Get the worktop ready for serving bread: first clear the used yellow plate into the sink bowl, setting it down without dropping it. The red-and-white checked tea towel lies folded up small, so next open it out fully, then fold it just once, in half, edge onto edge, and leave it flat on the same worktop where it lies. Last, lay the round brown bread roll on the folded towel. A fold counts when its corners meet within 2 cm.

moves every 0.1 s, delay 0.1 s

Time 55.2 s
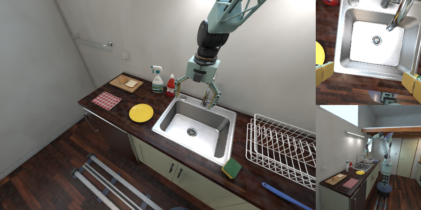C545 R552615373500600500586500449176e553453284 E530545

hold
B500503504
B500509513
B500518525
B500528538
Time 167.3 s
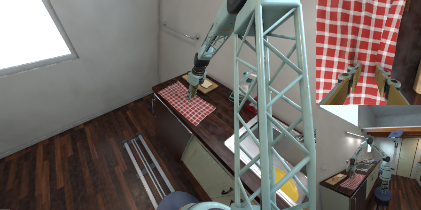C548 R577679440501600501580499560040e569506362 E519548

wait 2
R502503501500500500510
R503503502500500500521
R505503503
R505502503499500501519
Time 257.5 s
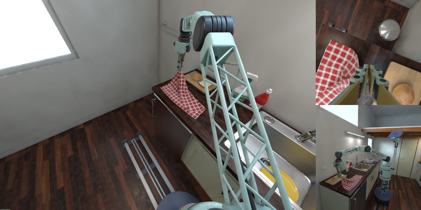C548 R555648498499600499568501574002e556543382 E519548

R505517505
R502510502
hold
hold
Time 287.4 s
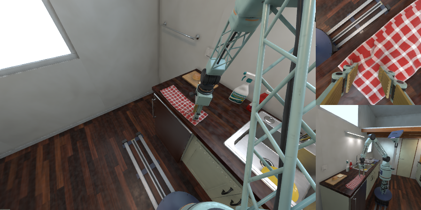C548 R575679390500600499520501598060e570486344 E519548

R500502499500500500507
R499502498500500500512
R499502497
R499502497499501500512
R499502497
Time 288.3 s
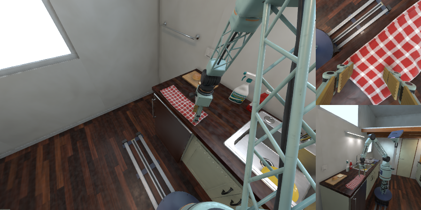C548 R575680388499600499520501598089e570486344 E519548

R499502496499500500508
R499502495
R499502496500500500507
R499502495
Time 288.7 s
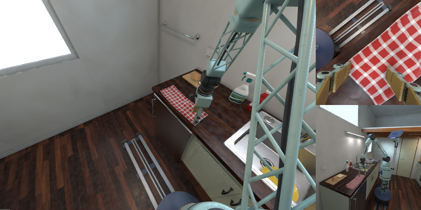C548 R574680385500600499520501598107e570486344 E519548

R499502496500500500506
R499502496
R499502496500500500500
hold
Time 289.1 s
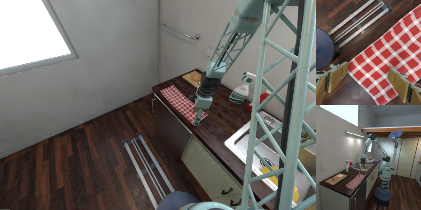C548 R574681384500600499520501598113e569485344 E519548

hold
R500502499
hold
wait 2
R500493500
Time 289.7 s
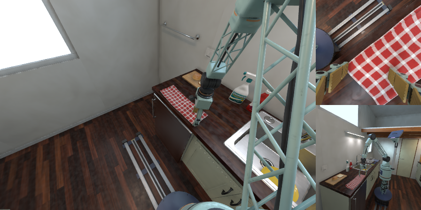C548 R574681383500600500520500598113e569485344 E519548

R500484501499501500496
R499476509500505500500
R498474518500509500495
R496475525500512500500
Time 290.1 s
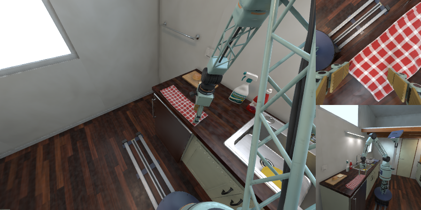C548 R574673386500600500525500597107e569481340 E519548

R496477528500514500500
R497482526500513500500
R498487520501510500500
R499493511501505500500
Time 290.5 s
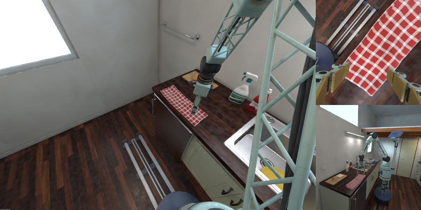C548 R572664397500600499542501591107e567479337 E519548

hold
hold
hold
R491502517500504500489
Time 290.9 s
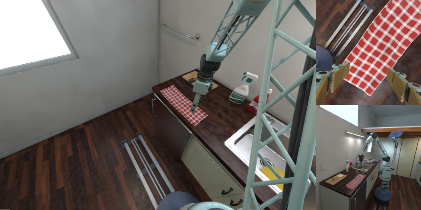C548 R572663398500600500545500589107e566478336 E519548

R481503535500507500478
R474505546500509500500
R473504548500510500474
R472505551501511500500
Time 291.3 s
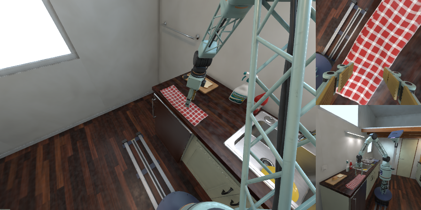C548 R562664416500600499556501583075e560486345 E519548

R471506552502511500487
R471505551502510500500
R472504551502510501486
R472505552502511501500
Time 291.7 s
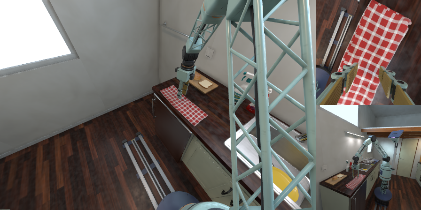C548 R552666435501600498567501574059e554495353 E519548

R472505552503511501486
R472505552503510500500
R473506550503510500488
R475505546503510501500
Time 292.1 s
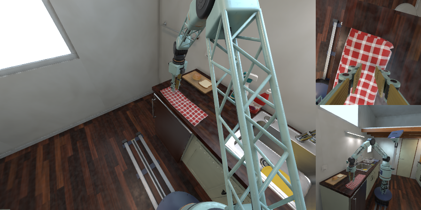C548 R540668456501600498578501563036e547509364 E519548

R478504539503508501500
R488502524
R496501509
R500500501502501501500
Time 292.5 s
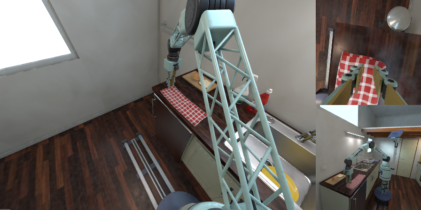C548 R532669470501600498583500555030e542522371 E519548

hold
hold
R498506495502500498492
R496513490504500496486
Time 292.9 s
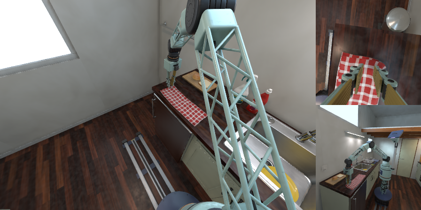C548 R532670469501600500584499554030e542521371 E519548

R494520489504499495500
R496520492503500496500
R498518496
R500512499500500499510
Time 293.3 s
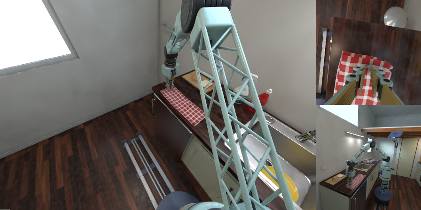C548 R531678466506600504584493554016e538520370 E519548

R502505501
R503502502499500501521
R504503502
R505502503499500502513
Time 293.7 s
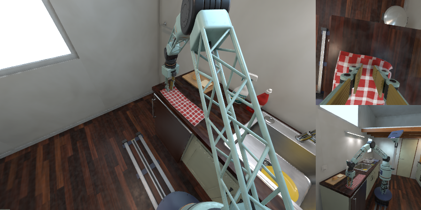C548 R531679466505600504584493554036e538522371 E519548

R506502504
R507502504499500501512
R506502503499500501500
R506501504499500501513
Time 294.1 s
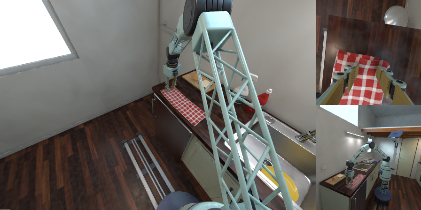C548 R534679468503600502584496555058e541523372 E519548

R506502504
R506502504499500501512
R506502503
R506502503499500501500
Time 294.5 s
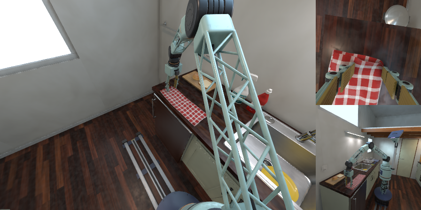C548 R536679469502600501584498555079e543525373 E519548

R504502502
R503500502500500500497
R501490501
R500480501501500500496
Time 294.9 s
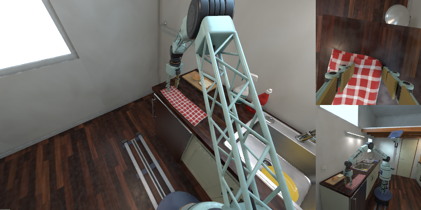C548 R537679470501600500584499555079e545526374 E519548

R500473500
R500475500500500500503
R500485500
hold
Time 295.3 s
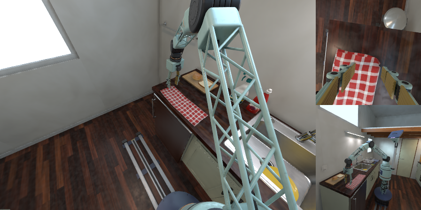C548 R537669470501600501584499555076e545520371 E519548

hold
hold
hold
hold
R509493504500500500505
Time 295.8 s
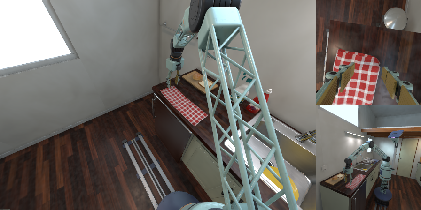C548 R537669470501600501584499555078e545520371 E519548

R519485509501500499512
R529478514502500500500
R533475517503500500509
R539476519503500500500
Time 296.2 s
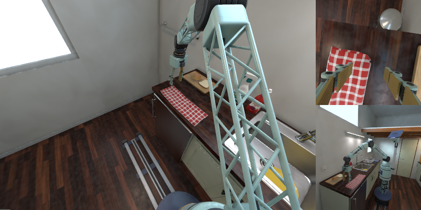C548 R546662475501600503584498555093e549519370 E519548

R540479519503500500506
R542485520504500499500
R543490521504500499504
R543496521504500499500
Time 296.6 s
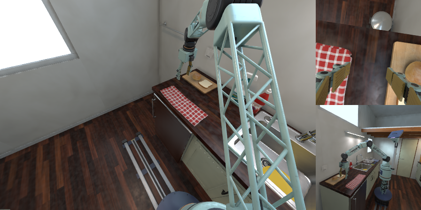C548 R564653483501600507583495555106e559518370 E519548

R545501522504500499504
R545503522504500499500
R545504522504500498504
R544505522505501498500
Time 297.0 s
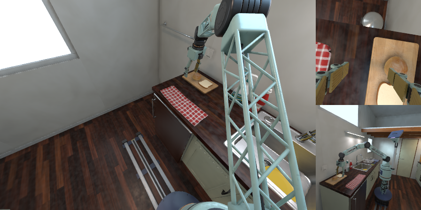C548 R585653493502599512583492555115e572527374 E519548

R542504521
R537503519504500499503
R529504515504500499500
R515501508
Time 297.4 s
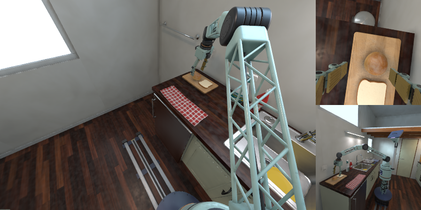C548 R601655501502599515583490554118e581535377 E519548

R505500503
hold
hold
R501510504
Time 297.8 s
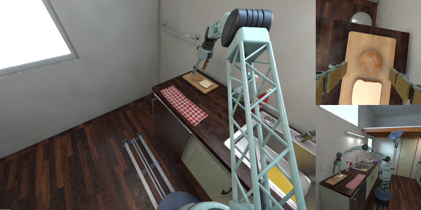C548 R602655502503599517584488554118e581535377 E519548

R503519508
R504528510
R503527508
R502526506
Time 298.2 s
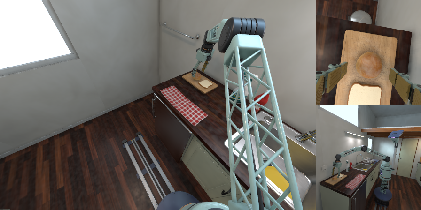C548 R603663505503599516584489554118e582542380 E519548

R501524505
R500522503
R500518502501500500484
hold
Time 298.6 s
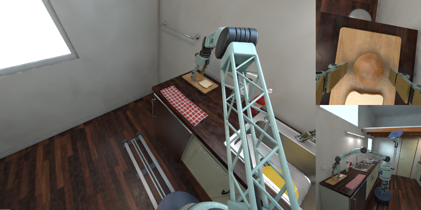C548 R604673507503599517584488554118e583550383 E519548

R500501500500500500473
hold
R500500500
hold
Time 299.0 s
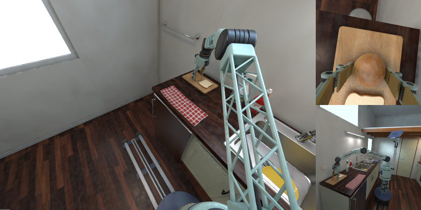C548 R604674507503599516584489554090e583551383 E519548

R500499500501500499490
R500499500
R500498500500500500500
R500499500500500500497
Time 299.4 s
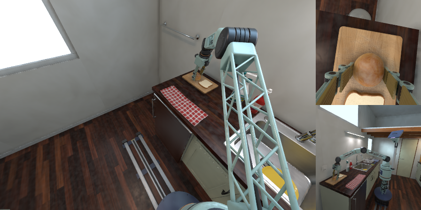C548 R604673507503598517583488554080e582550383 E519548

hold
R500500500
hold
hold
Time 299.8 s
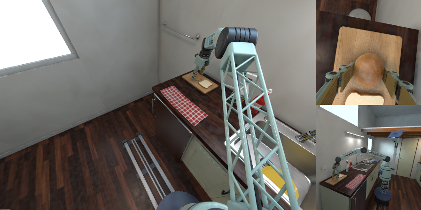C548 R604674507504598517583488554078e582550383 E519548

hold
hold
hold
R500500500500500500497
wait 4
